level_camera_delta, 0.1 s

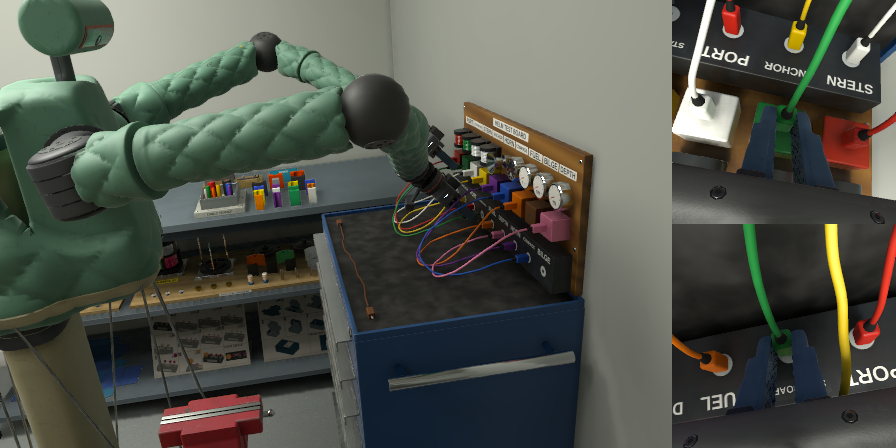R 295 528 1335, 69 72 8, -12 0 99, 14. L 280 431 1470, 69 72 8, -11 0 99, 14. Camera 587, -4 37 93, 100 10 0

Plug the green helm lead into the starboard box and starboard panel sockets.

R507501501501500500486 L506501501500500500486
